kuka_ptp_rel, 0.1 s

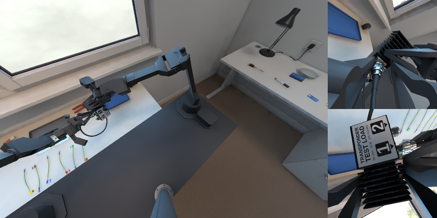R joints 65 21 83 -26 42 65, 352 25 247, 51 40 -76, -33 91 25, 60. L joints 46 7 131 138 40 83, 323 67 237, 29 -92 -25, -48 -37 80, 32. Camera -154 -44 752, 41 -34 -85, -64 -77 0

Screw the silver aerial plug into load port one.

R: PTP_REL {A1 -0.05, A2 0.00, A3 0.00, A4 -0.03, A5 -0.03, A6 0.06}
R: GRIP(49.5)
L: PTP_REL {A1 0.25, A2 0.07, A3 0.22, A4 0.93, A5 0.01, A6 10.42}
L: GRIP(31.2)
